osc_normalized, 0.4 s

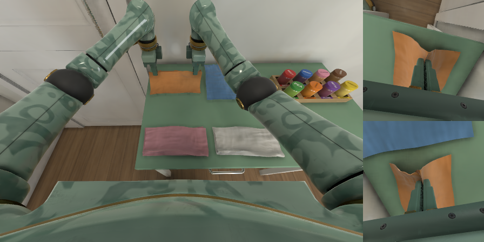R 629 -64 895, 4 0 -100, -100 -1 -4, 3. L 624 122 895, 4 0 -100, 100 2 4, 2. Base. Head 0 62. Camera 160 0 1284, 47 0 -88, 0 -100 0

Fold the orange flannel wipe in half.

[-0.119, -0.006, 0.175, -0.001, -0.139, -0.001, 0.96, -0.112, -0.001, 0.168, -0.002, -0.137, 0.001, 0.95, 0.000, 0.000, 0.000, 0.000, 0.000]
